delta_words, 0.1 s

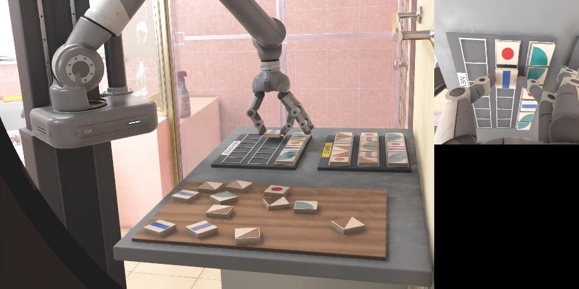R 147 418 1691, 2 100 -1, 96 -2 -29, 43, tips 0 -35 176, 30 106 171, 0 31 178, -30 106 171. Base. Camera 472, -1 26 96, 100 6 0

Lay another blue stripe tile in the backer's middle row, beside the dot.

R down 3 tipaway 0 close 15t500505499i500500500m500493498r500500500 B500500500
